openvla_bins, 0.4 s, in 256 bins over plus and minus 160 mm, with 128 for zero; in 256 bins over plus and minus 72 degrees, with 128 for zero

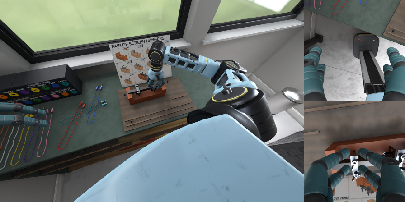R 23 -96 622, 0 52 85, -98 16 -10, 14, tips 18 -15 131, 19 15 131, -19 15 131, -19 -16 131. L -343 78 245, 0 52 85, 81 -50 31, 112, tips 19 66 131, 19 -66 131, -19 -66 131, -19 66 131. Base. Head -36 58. Camera 629, 0 -52 -85

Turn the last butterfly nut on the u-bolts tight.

136 119 134 128 81 51 31 128 128 128 128 128 128 128 128 128 128 128 128 128 128 128 128 128 128 255 128 128 128 128 128 128 128 128 128 128 128 128 128 128 128 128 128
